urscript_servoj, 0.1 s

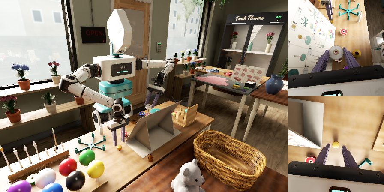R joints 93 47 -116 96 -91 66 -131, 473 -260 67, 1 0 -100, -1 -100 0, 48. L joints 95 58 -104 125 97 -44 -17, 393 76 196, 11 -60 -79, -98 -19 0, 54. Torso joints 399. Base. Camera 1174 -702 733, -68 63 -38, 67 74 3
servoj([1.6221, 0.8144, -2.0202, 1.6758, -1.5822, 1.1528, -2.2785]) # right
rq_move(160) # right
servoj([1.6512, 1.0155, -1.8169, 2.1843, 1.6870, -0.7680, -0.2973]) # left
rq_move(148) # left
set_torso([0.399])
set_base([0.000, 0.000, 0.0000])

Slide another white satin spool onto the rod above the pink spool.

servoj([1.6210, 0.8135, -2.0206, 1.6746, -1.5822, 1.1524, -2.2791]) # right
servoj([1.6471, 1.0139, -1.8163, 2.1851, 1.6800, -0.7623, -0.2918]) # left
rq_move(160) # left
set_base([0.000, 0.000, 0.0001])
